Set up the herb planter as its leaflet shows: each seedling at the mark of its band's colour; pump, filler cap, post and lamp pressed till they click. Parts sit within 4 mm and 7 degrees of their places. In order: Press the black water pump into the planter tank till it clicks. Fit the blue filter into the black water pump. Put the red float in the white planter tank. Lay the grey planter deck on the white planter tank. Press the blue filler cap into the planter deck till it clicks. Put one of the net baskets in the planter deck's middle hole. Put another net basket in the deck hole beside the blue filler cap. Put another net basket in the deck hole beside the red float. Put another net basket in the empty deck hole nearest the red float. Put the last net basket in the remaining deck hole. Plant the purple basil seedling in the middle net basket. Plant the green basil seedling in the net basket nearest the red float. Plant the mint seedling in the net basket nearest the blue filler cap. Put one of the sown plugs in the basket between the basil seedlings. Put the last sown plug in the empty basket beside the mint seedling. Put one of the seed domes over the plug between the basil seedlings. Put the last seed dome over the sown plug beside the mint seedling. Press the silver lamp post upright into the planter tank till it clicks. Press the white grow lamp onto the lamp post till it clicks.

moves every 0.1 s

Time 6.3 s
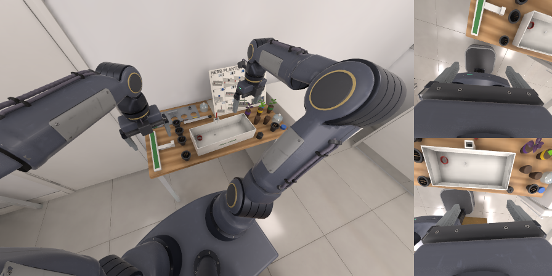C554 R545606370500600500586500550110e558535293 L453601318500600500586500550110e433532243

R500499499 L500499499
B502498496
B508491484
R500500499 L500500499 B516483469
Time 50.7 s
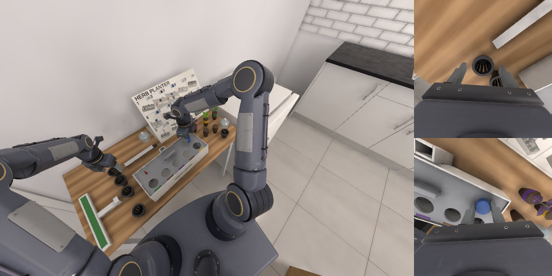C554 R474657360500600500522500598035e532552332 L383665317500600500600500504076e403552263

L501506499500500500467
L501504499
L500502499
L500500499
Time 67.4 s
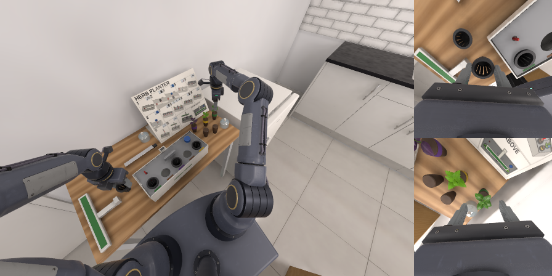C554 R513646419500600500500500600074e542573347 L413646294500600500600500504051e418534236

L541476517
L546488520
L548494522
L547496523
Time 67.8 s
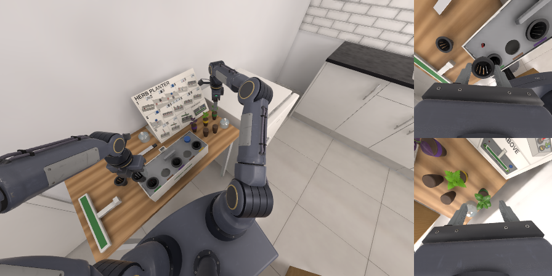C554 R513646419500600500500500600074e542573347 L432639303500600500600500504051e423533241

L546499522
L543503520
L529511513
L515518507
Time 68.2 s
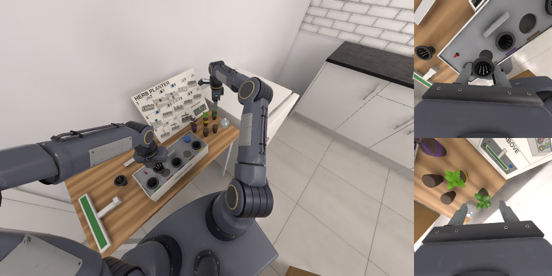C554 R513646419500600500500500600074e542573347 L449640311500600500600500504051e430535252

L504522502
L500525499
L499525498
L499522499
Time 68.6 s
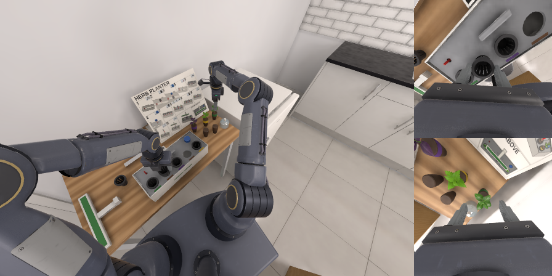C554 R513646419500600500500500600074e542573347 L451652312500600500600500504051e432538259

L500516499
L500509498
L499504498
hold
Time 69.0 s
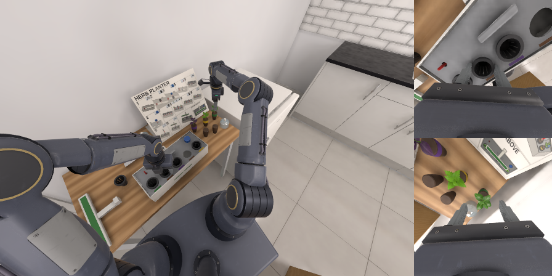C554 R513646419500600500500500600074e542573347 L451657312500600500600500504051e433540263

hold
hold
L500499499500500500514
L500499499500500500513
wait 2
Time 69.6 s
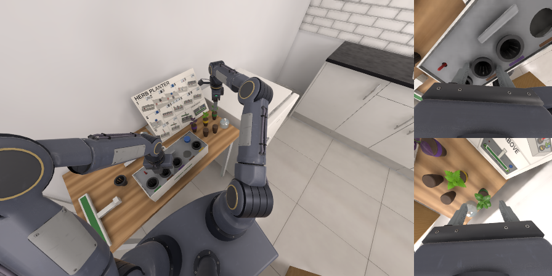C554 R513646419500600500500500600074e542573347 L451657312500600500600500504066e433540263

hold
hold
L499495499
L499487499
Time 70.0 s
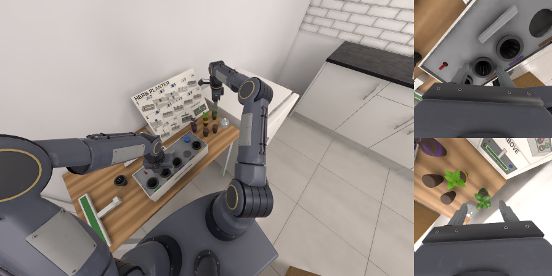C554 R513646419500600500500500600074e542573347 L451656312500600500600500504064e433540262

L491480497
L476477495
L462481494500500500512
L455486494
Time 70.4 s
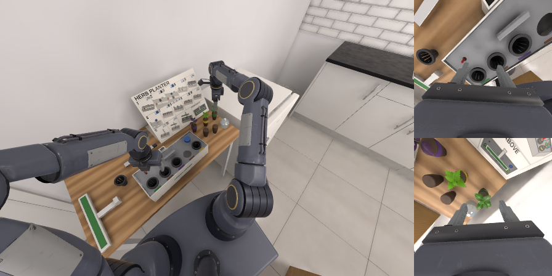C554 R513646419500600500500500600074e542573347 L439647311500600500600500504064e427537254

L452491493
L452497493
L451502493
L452507493
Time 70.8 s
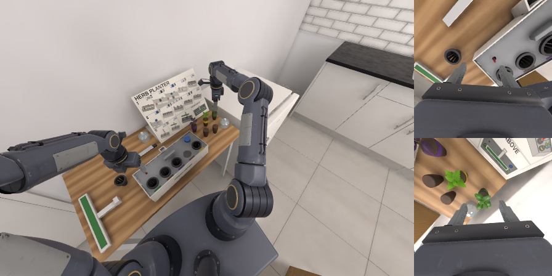C554 R513646419500600500500500600074e542573347 L417646308500600500600500504076e419537248

L452511493
L454514493
L459519493
L469524495
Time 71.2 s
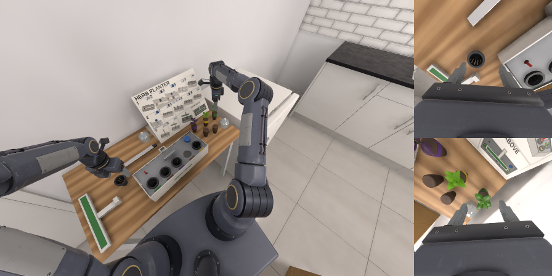C554 R513646419500600500500500600074e542573347 L399654306500600500600500504076e411541249

L480524497
L492519498
L499511499
hold
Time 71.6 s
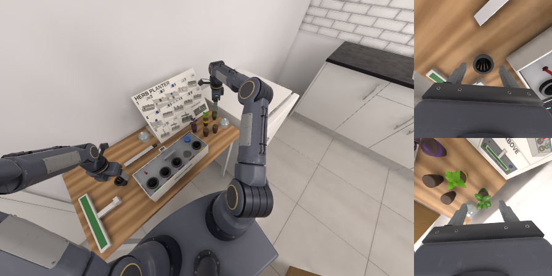C554 R514646419500600500500500600074e542573347 L395661305500600500600500504076e408544254

hold
L500499499
hold
L500502499
L501507499
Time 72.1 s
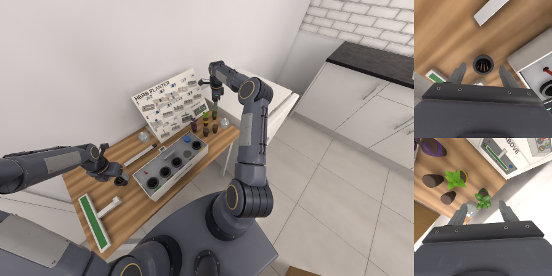C554 R514646419500600500500500600074e542573347 L395662305500600500600500504076e408545254

L501510498
L501509498
L501506499500501500467
L500503499
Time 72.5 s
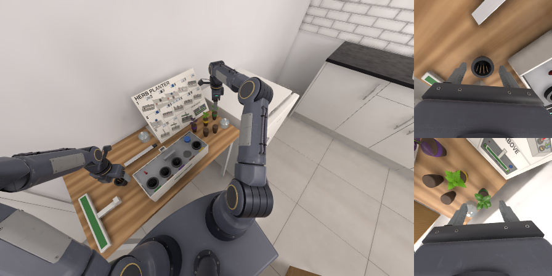C554 R514646419500600500500500600074e542573347 L396666305500600500600500504076e407546257

L500501499
L500500499
hold
hold
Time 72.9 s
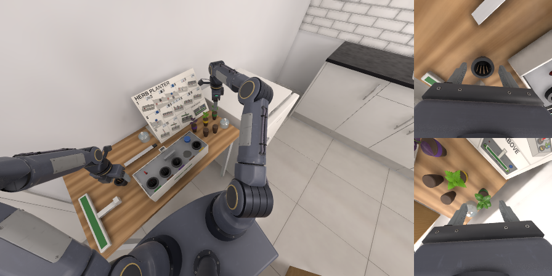C554 R514646419500600500500500600074e542573347 L396666305500600500600500503067e407546257

hold
hold
hold
L500489499
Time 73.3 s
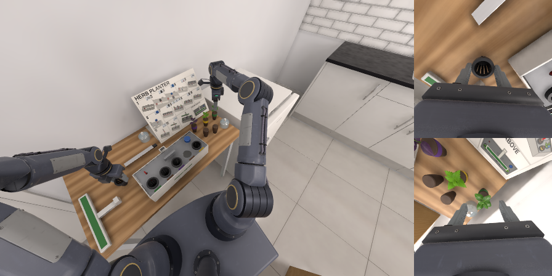C554 R514646419500600500500500600074e542573347 L396666305500600500600500503052e407546257

L502477501
L511468510
L521465520
L529466527
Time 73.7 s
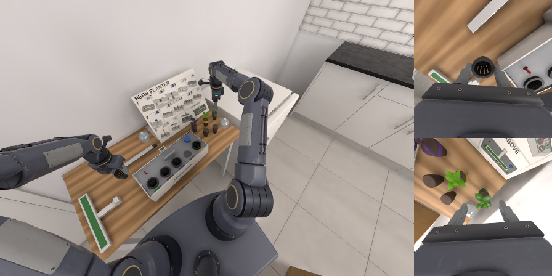C554 R514646419500600500500500600074e542573347 L402652312500600500600500504052e411542253

L533471529
L536476528
L541478527
L544481522
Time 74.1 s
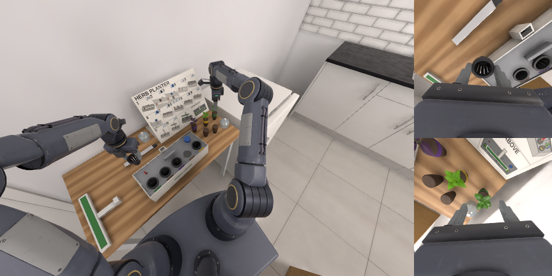C554 R513646419500600500500500600074e542573347 L419641324500600500600500504052e418541257

L547483516
L549487509e523496507
L552491504
L552494503
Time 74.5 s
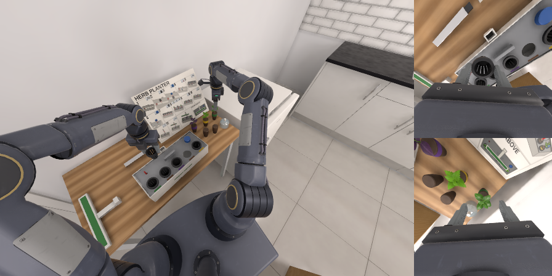C554 R513646419500600500500500600074e542573347 L441636328500600500600500504052e428539260

L552497505
L552500509
L551502513
L548505515
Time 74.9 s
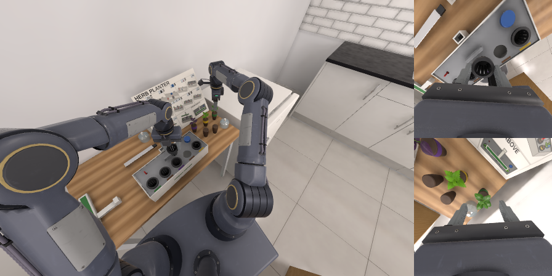C554 R513646419500600500500500600074e542573347 L463637333500600499600500504052e439541267

L543510515
L529516510
L514521505
L504524501
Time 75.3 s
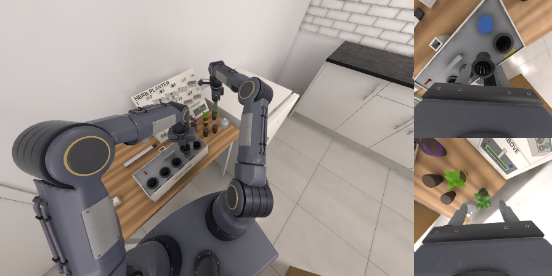C554 R513646419500600500500500600074e542573347 L474644337500600499600500504052e447546275

L500525499
L499524499
L500521499
L500515499
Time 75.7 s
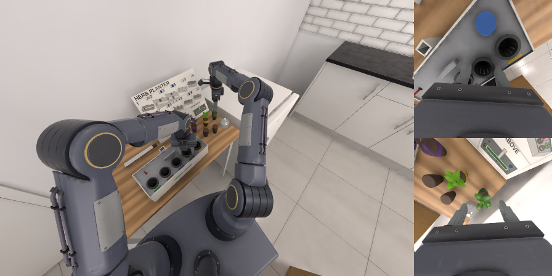C554 R513646419500600500500500600074e542573347 L474655338500600499600500504052e448550279

L499510498
hold
L500500499
hold
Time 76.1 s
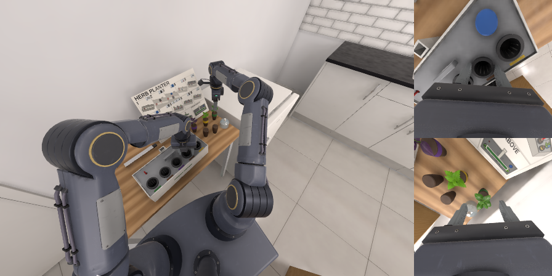C554 R513646419500600500500500600074e542573347 L474657338500600500600500504052e449551280

hold
hold
hold
L499499498
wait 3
L500499499500500500514
L500499499500500500512
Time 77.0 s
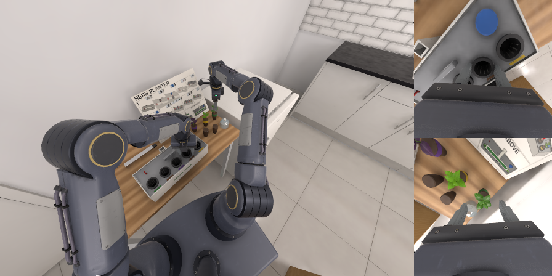C554 R513646419500600500500500600074e542573347 L474657338500600500600500504052e449551280

hold
hold
hold
hold
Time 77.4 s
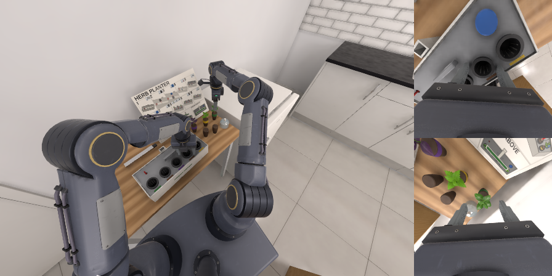C554 R513646419500600500500500600074e542573347 L474657338500600499600500504064e449551280

L500495499501500500500
L500486499502502499500
L500480506504506498500
L501479517507511497500
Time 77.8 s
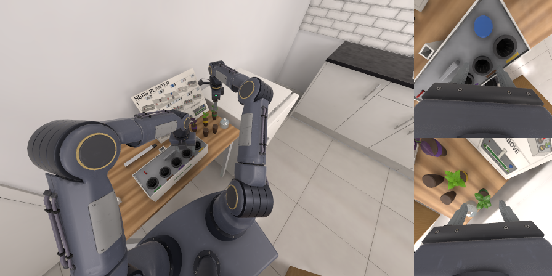C554 R513646419500600500500500600074e542573347 L475651340502600504600498497064e447549278

L503481526509514496500
L503485529509515496500
L504488531509515496510
L504489532509515495500
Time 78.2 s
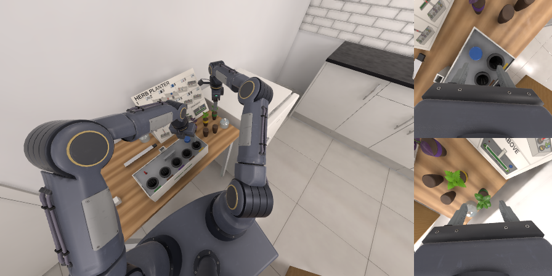C554 R513646419500600500500500600074e542573347 L476645354511598516596494474065e442551279

L503489531510515495500
L503488531510515495500
L504488531510515496500
L504490531510515496500
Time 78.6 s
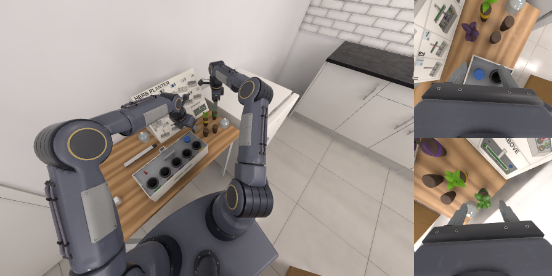C554 R513646419500600500500500600074e542573347 L478640368522594526587493451074e437556284

L505492531510515495500
L504493531510515495500
L504495532510515495500
L505497532509515495500
